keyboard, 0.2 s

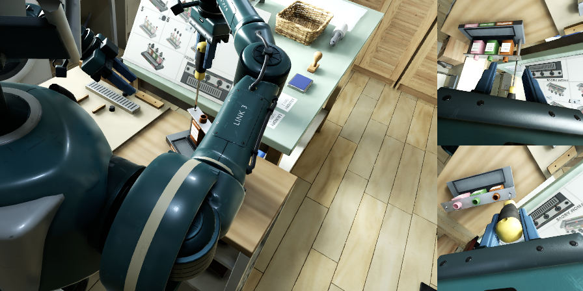R 37 459 788, -2 100 -2, -52 1 85, 33. L -136 516 722, 71 70 10, -14 0 99, 45. Base. Camera 1536, 11 69 72, 99 -16 0

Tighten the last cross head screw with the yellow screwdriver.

R> d1 f6 s1 e5 x33
